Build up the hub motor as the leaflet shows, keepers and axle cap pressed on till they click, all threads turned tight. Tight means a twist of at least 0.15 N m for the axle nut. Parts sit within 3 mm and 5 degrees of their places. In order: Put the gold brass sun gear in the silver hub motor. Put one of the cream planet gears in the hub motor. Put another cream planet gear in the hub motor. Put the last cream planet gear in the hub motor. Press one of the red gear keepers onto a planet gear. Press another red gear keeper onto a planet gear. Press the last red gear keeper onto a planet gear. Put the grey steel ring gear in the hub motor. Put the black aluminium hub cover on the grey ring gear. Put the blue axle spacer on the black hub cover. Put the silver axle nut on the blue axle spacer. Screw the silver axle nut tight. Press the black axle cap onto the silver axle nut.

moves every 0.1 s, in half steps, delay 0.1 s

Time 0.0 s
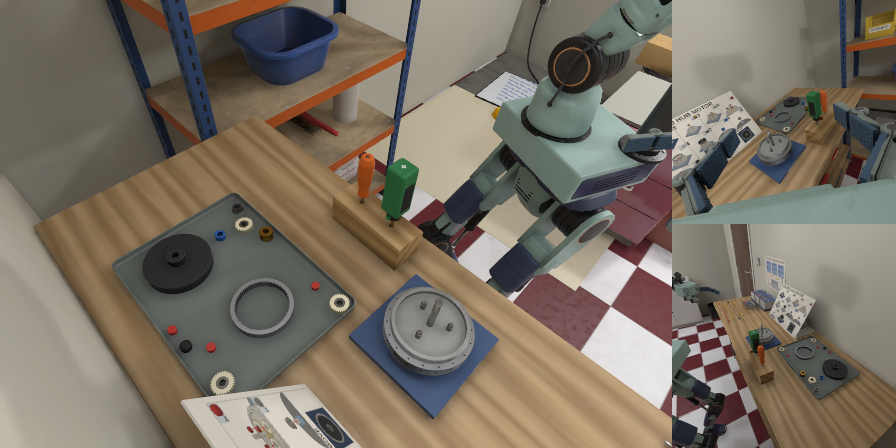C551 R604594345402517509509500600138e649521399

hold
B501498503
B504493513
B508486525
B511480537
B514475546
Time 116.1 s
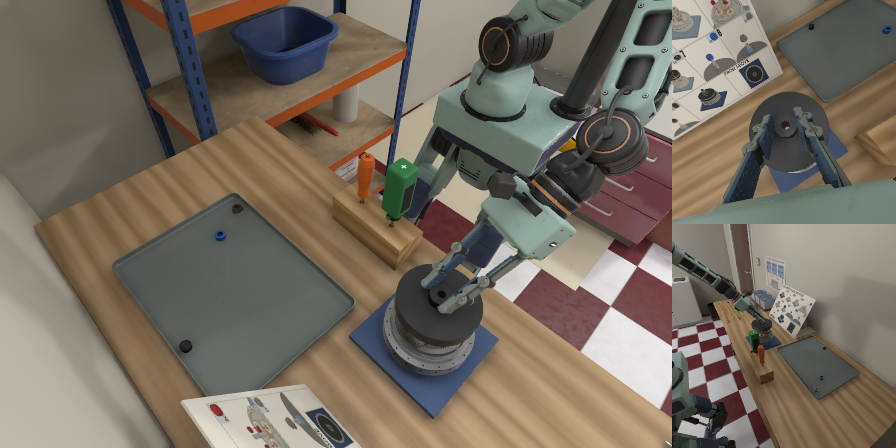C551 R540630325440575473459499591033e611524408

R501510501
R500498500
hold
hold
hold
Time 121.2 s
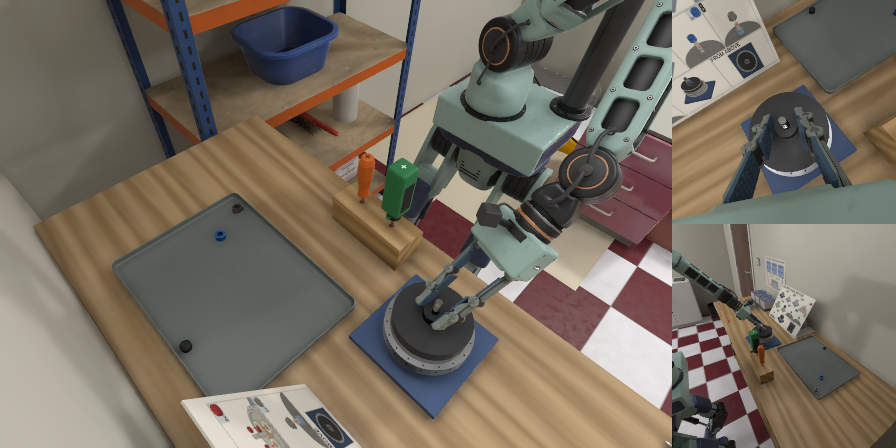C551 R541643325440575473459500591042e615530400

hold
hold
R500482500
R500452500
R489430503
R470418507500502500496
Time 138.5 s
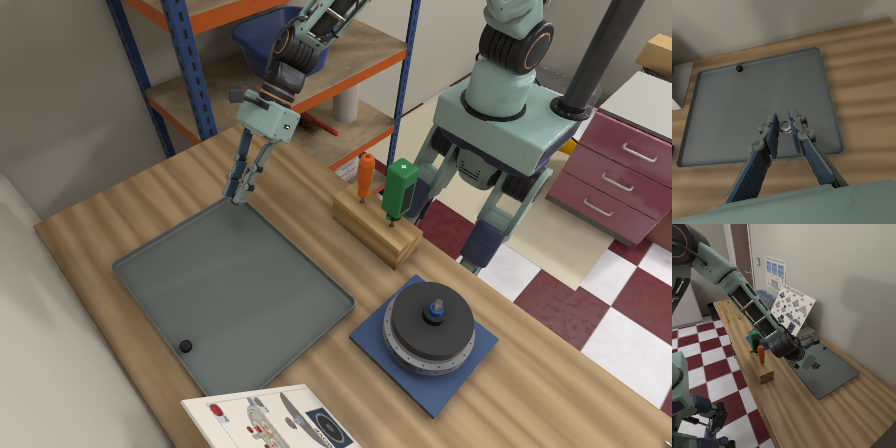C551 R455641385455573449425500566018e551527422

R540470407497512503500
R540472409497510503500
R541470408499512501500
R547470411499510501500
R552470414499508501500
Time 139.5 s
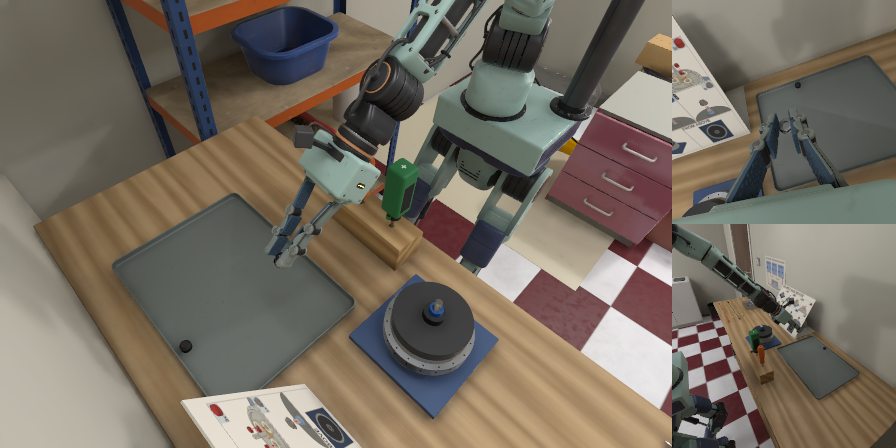C551 R484626338444571457438500579018e576520415

R595486459
R602488469500502497500e538486513
R602492480503502497500e525486523
R600496487504500496500e530488521
R603498490
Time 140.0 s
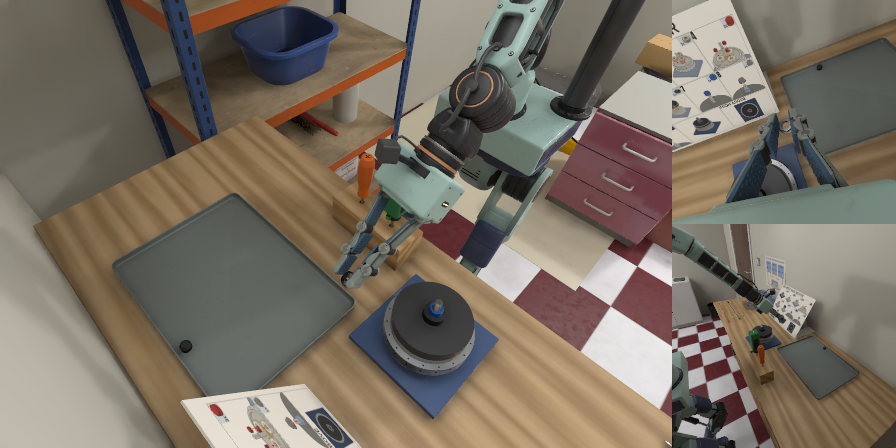C551 R512622329444572459440500580018e587517418

R606496490504500496500
R603500490503500494500
R583520493504498496500
R562536494504498496500
R534540494
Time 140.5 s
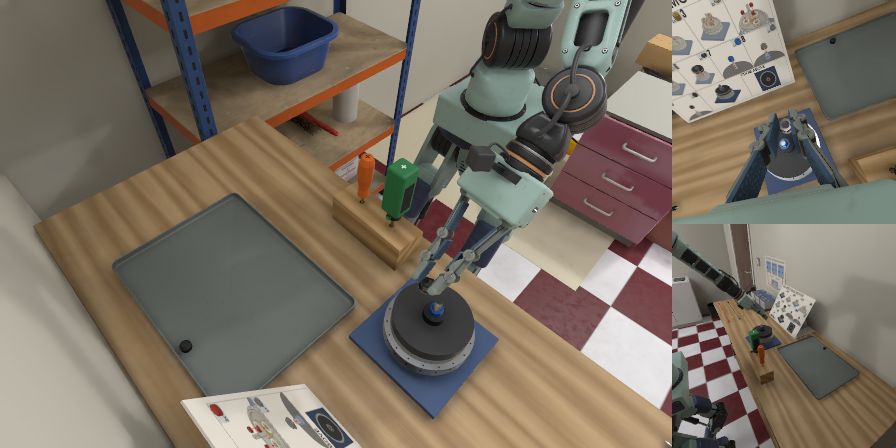C551 R538624326447575461440500580018e593516419

R511536497
R500522500
hold
hold
hold
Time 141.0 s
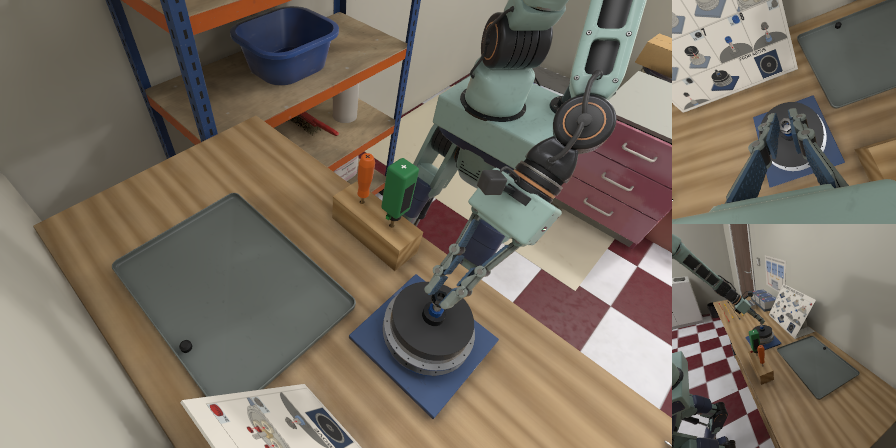C551 R541631326448576461440500580018e594517416

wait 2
R503502500
R503506500
R500510500
R500512500
R500512500
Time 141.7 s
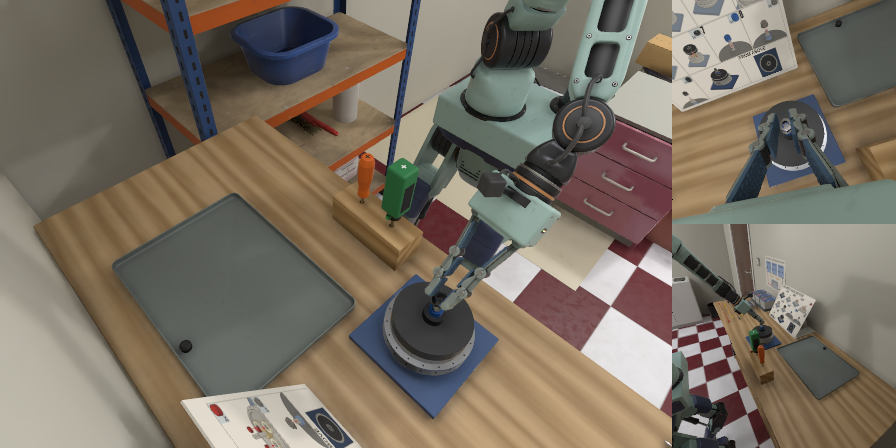C551 R541633326448576461439500580018e594518415

R500512500
R499512501
R499510501
R500508500
hold
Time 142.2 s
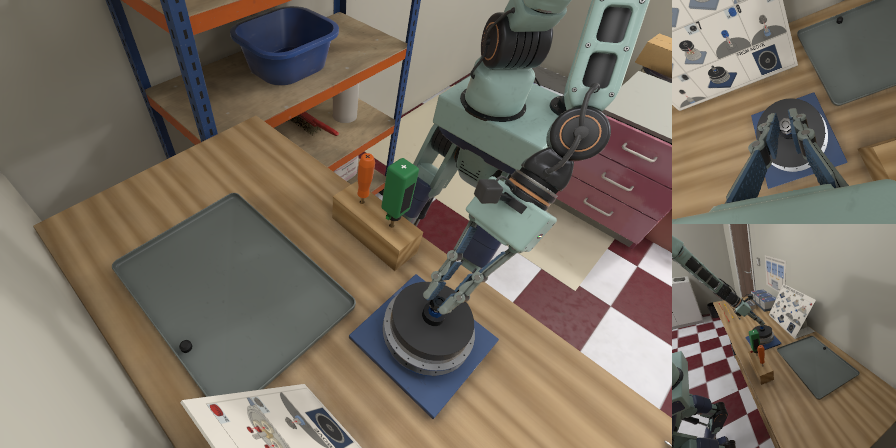C551 R541635326448576461439500580018e595519413

R500500500
hold
hold
hold
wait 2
R500500500500500500513
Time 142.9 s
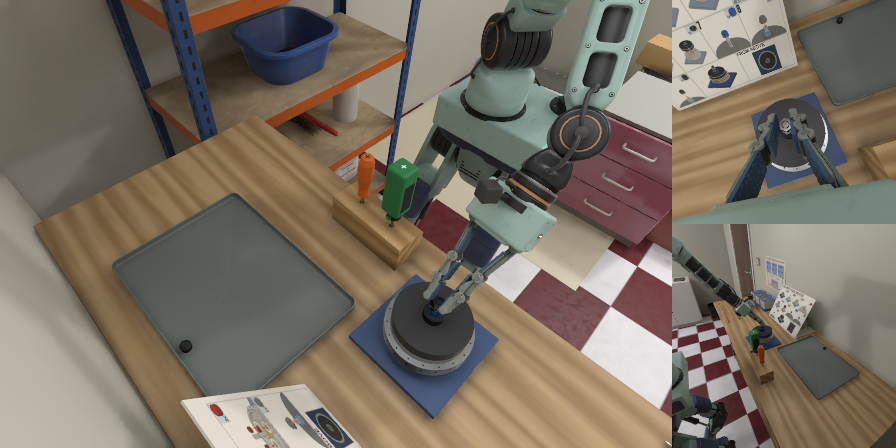C551 R541635326448576461439500580018e595519413

hold
hold
hold
hold
hold
R497502500506500494500
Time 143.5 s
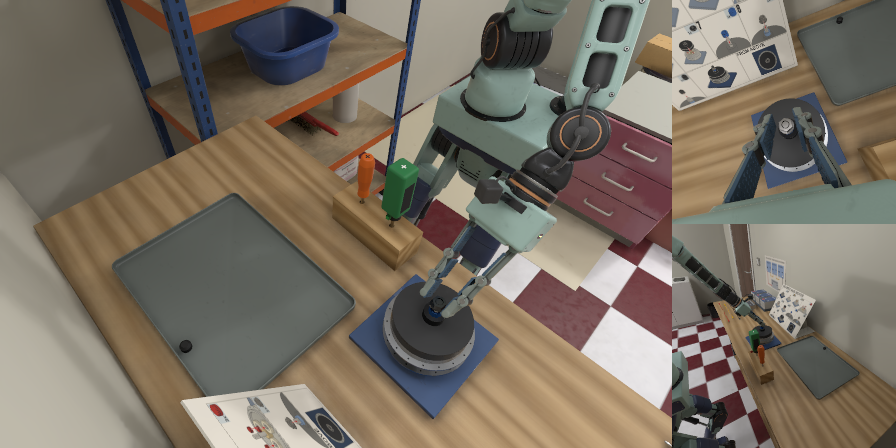C551 R541635326448576461439500580031e595519413

R497502500514500483500
R496502499520500475500
R497502497521500470500
R499504499523500469500
R501504499523498469500
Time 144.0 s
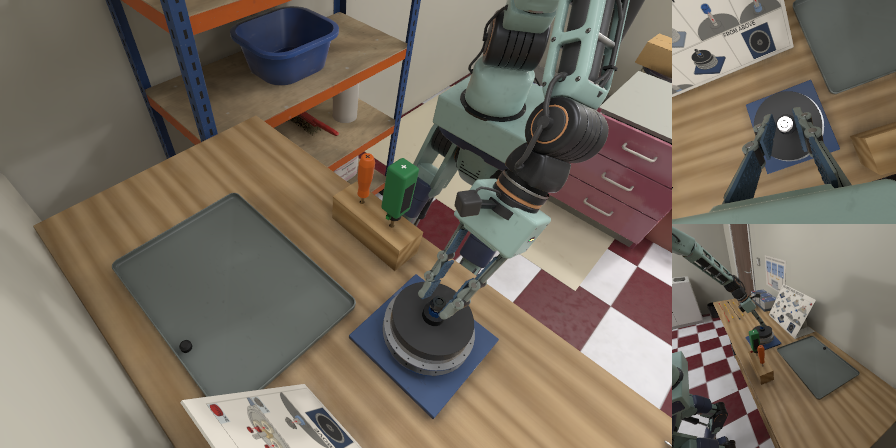C551 R540636325467591476440499580031e581520412

R501502499521498470500
R499502499523500469500
R499502499523500469500
R499502499521500470500
R499500499517500477500
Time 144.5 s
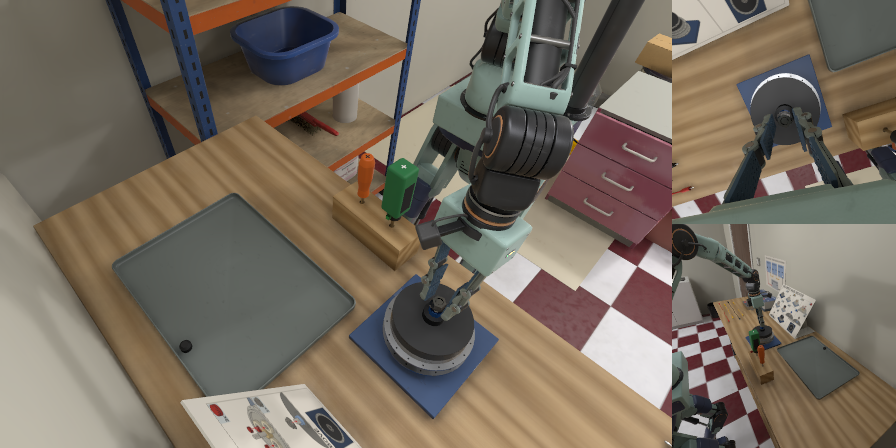C551 R540636325494600496440500580031e566529405

R499500499510500487500
hold
hold
hold
R499500501499500501469
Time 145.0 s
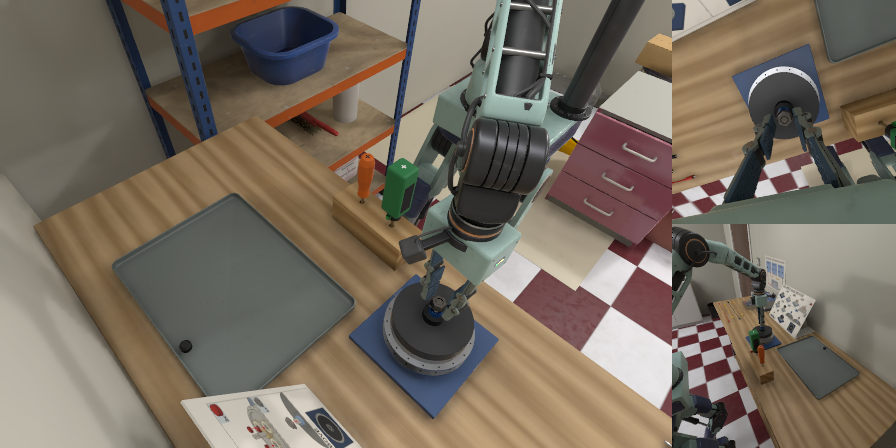C551 R539636325500600500440500580031e563532403

hold
R500500500
hold
hold
hold
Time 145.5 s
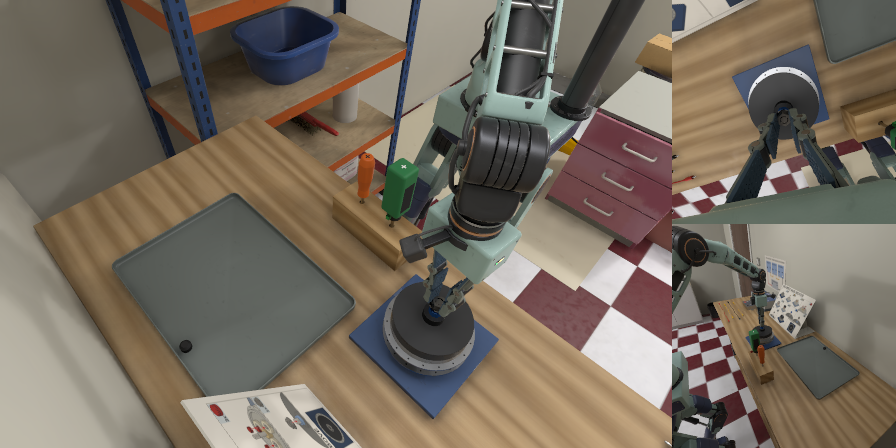C551 R539636325500600500440500580018e563531403

R500500500500520500500
R500500500500562500500
R500500500500592500500
R500500500501602501500
R500500500501602501500
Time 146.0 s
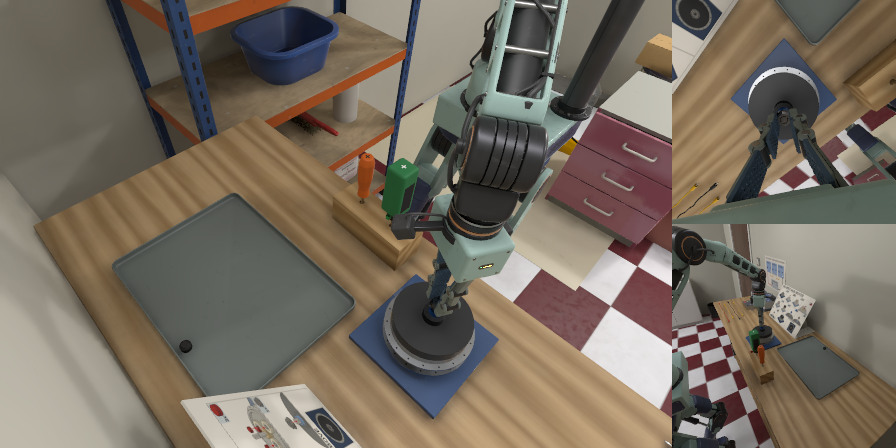C551 R539636325500600500496500600018e567531402

R500500500501604501500
R499502499501606501500
R499502499501606501500e528502486
R499502499501604501500
R499502499503604500500
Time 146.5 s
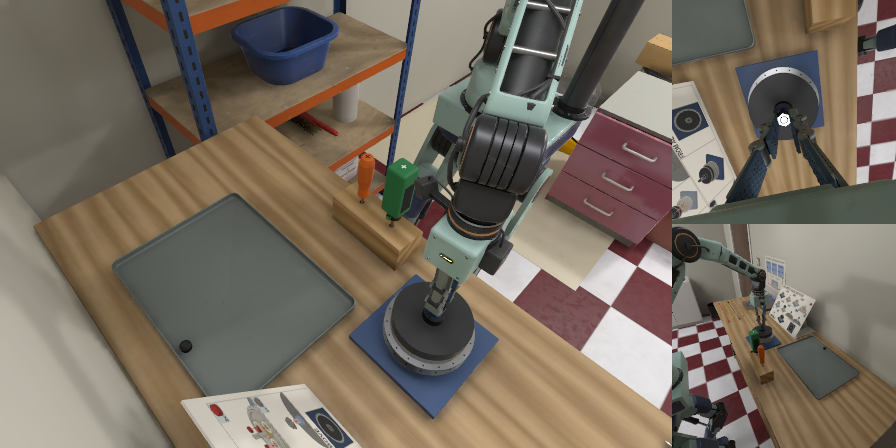C551 R539636326500600500581500558018e574531399

R499502499503604500500
R499502499501604501500
R499502499501602501500
R499502499501604501500
R499502499501604501500e530504487
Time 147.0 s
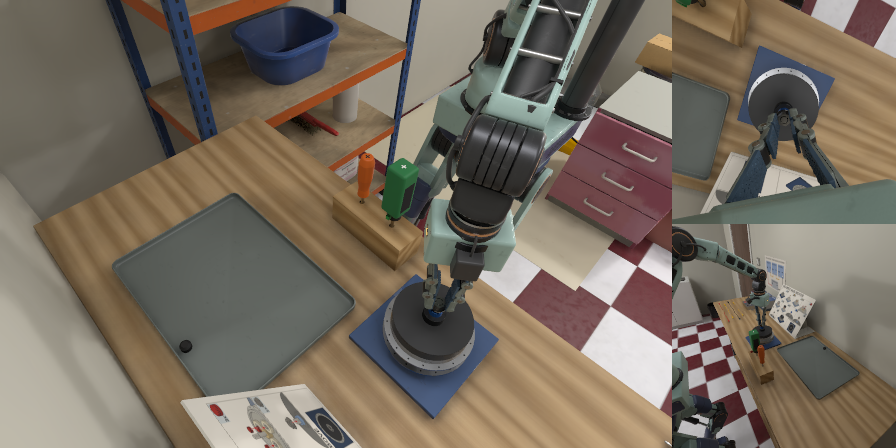C551 R540636326501600500593500464018e579532396

R499502499501606501500
R499502499501606501500
R499502499501602501500
R499502499501602501500
R497502497503604503500
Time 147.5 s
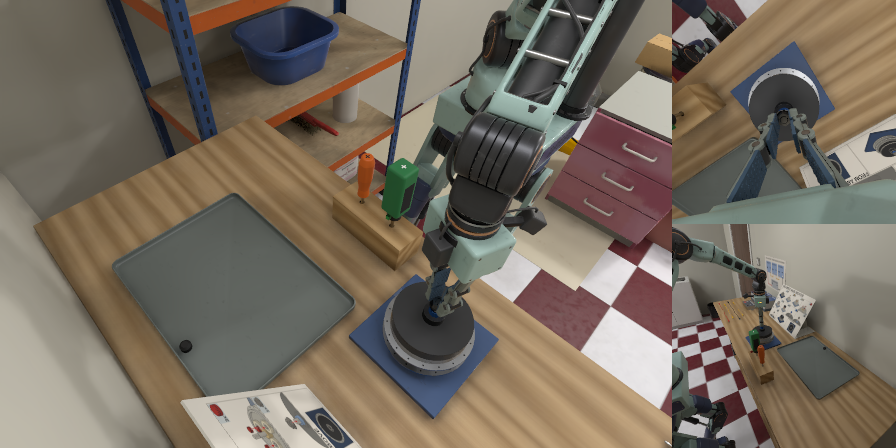C551 R540636326501600499521499402018e586533393

R497502497504604501500
R497502497501602501500e528514483
R497502500501602501500
R497502500501604501500
R497502500501606501500
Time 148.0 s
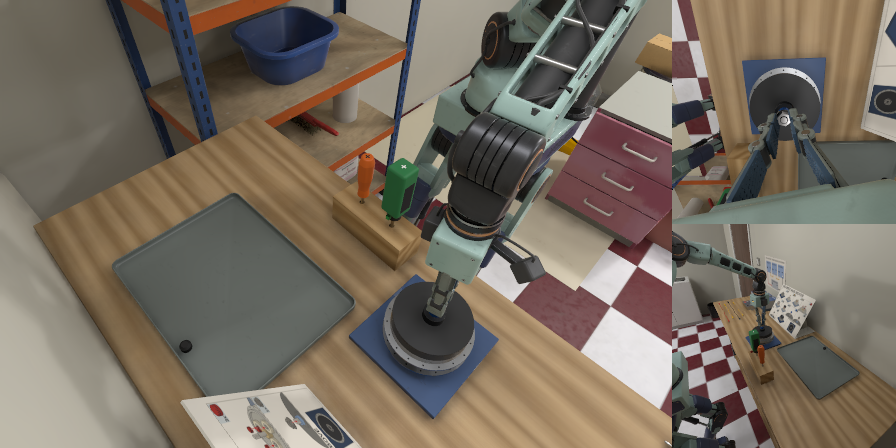C551 R540636325501600499430500429018e592536390

R497502497501606501500
R497502497503604500500
R496502499503604500500e528524480
R499502499501586501500
R499500499501544501500
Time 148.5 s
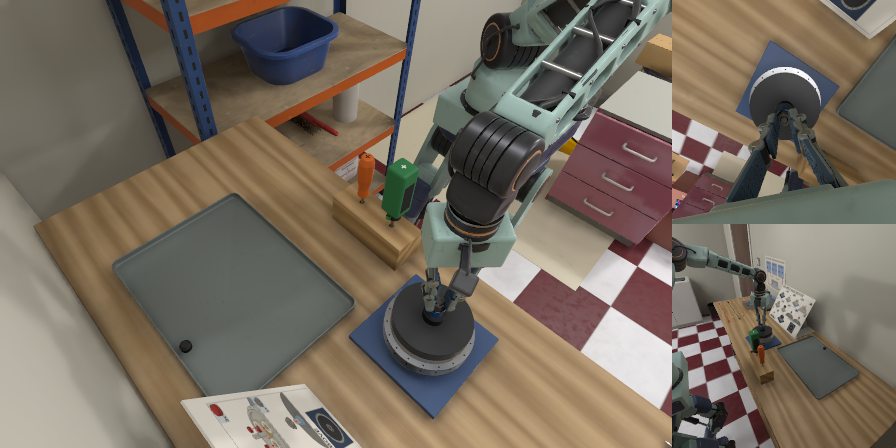C551 R540636325501600499401501515018e599540386

hold
hold
R499500499501500501513
hold
R499502501500498500500
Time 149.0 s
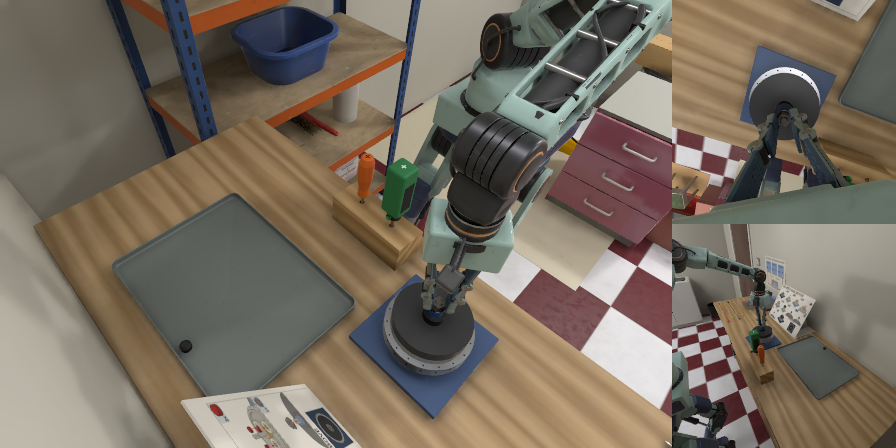C551 R539636325500600500402500520031e600541385

hold
R500500500500494500500
R501500499500460500500
R500500500500418500500
R499500501497398500500
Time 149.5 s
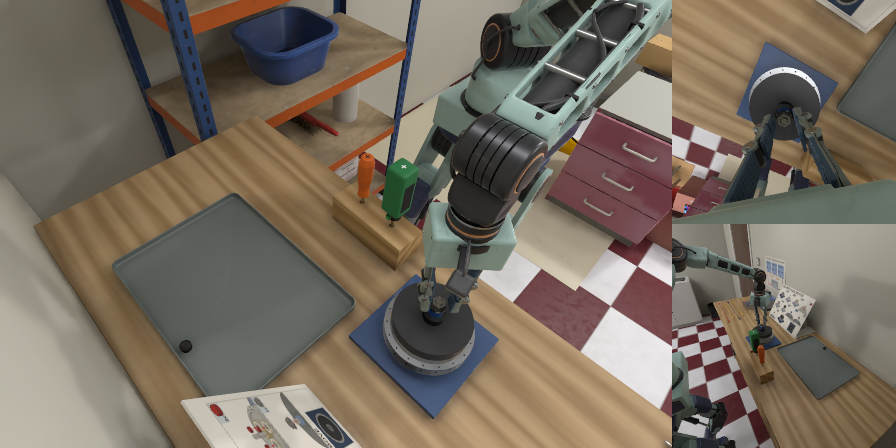C551 R539636325500600500401500488031e597539387

R500500500497396500500
R500500500500396500500
R500500500500396500500
R500500500499396499500
R501498501499396499500
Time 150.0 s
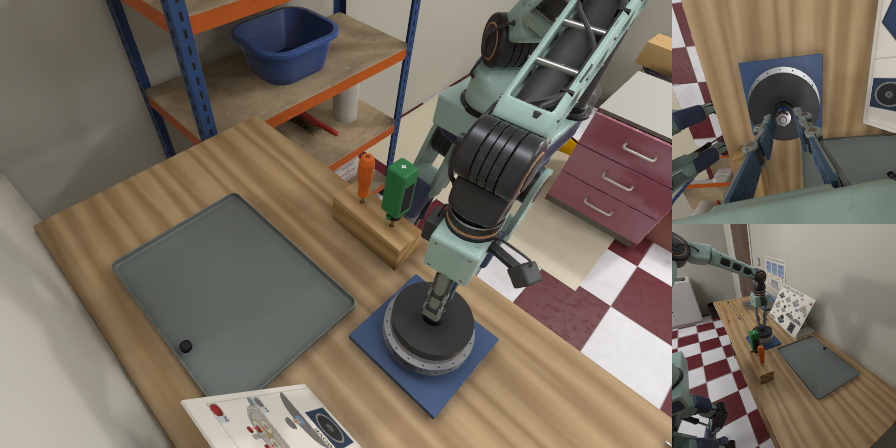C551 R539636325500600500456500410031e590535391

R500500500499394499500e480492511
R500500500499392499500
R500500500499394499500
R500500500499396499500
R500500500497396500500
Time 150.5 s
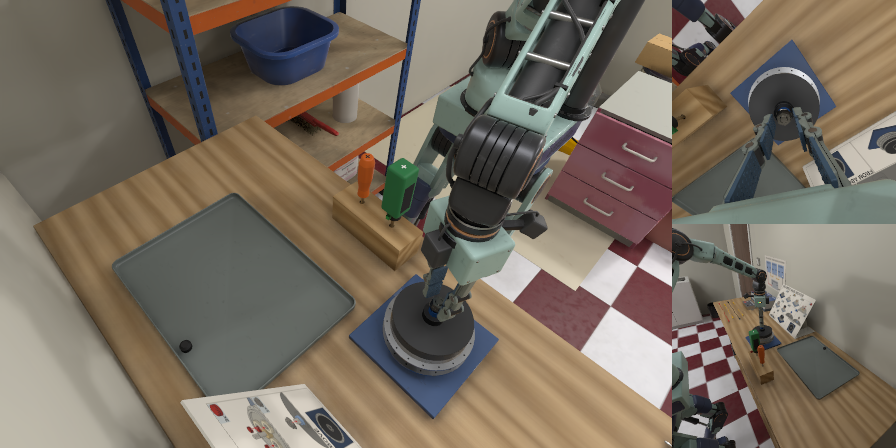C551 R539637325500600500553500415031e583533394

R500500500499394501500
R500500500500394500500
R501500499499396499500
R500500500499396499500
R501498501500396500500e484498507
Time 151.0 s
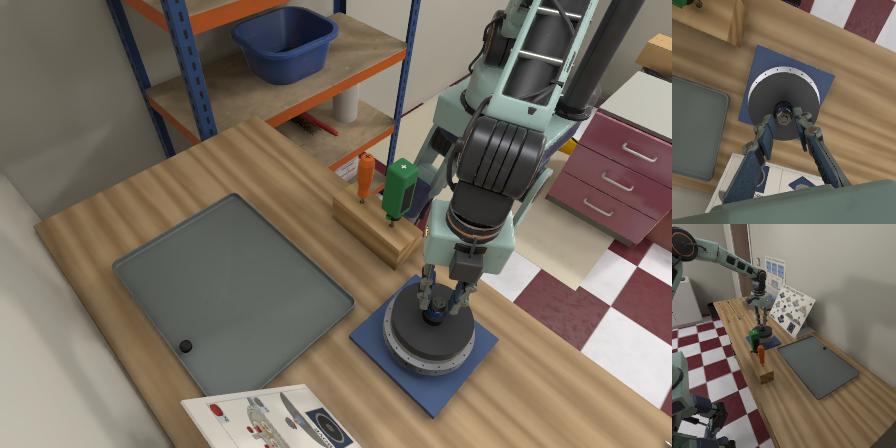C551 R539637325500600500600500499031e577531398

R500498500500394500500
R500500500499394499500
R499500501499394499500
R500500500500396500500
R500500500500394500500
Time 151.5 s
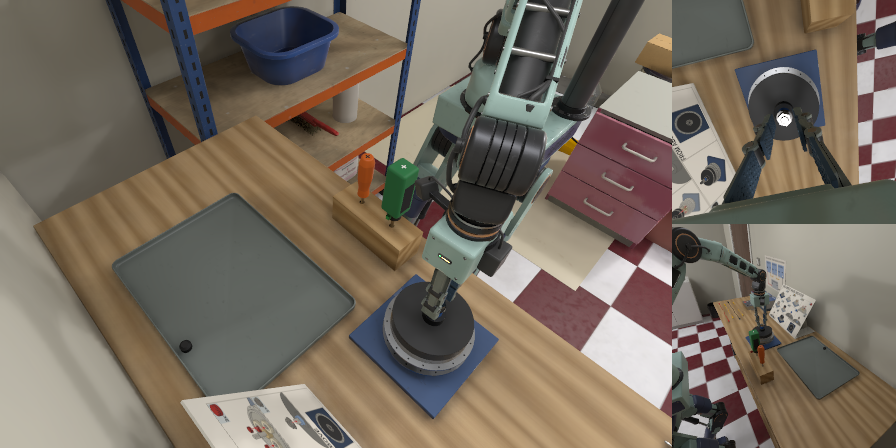C551 R539636325500600500555500584031e571531400

R500502500499394499500
R500502500499396499500
R500500500500398500500e483502506
R500500500500436500500
R500500500500478500500
